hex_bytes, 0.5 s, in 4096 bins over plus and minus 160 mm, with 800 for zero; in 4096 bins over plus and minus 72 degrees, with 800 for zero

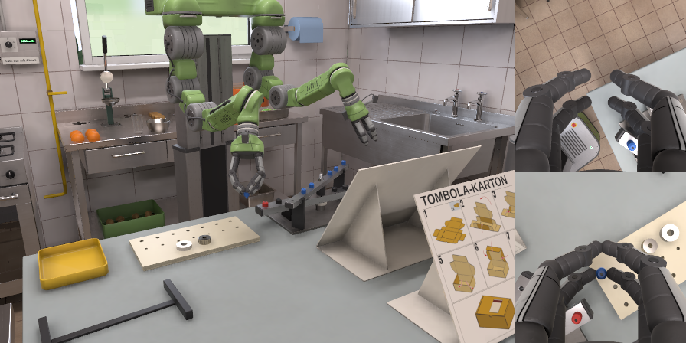R -34 398 1078, -3 86 -50, -100 -1 4, 0, tips 18 -4 146, 18 8 146, -18 15 146, -18 -13 146. L 402 365 1504, 45 89 2, 3 0 -100, 21, tips 18 18 146, 18 -19 147, -18 -18 147, -18 18 147. Base. Camera 554, 0 31 95, 100 1 0

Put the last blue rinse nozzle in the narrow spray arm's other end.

6972C473281C7FC7DFFFF8007EF80580080080080080080080080080040CAB26F38218587BED5A800800800800800800800800800800800800800800800
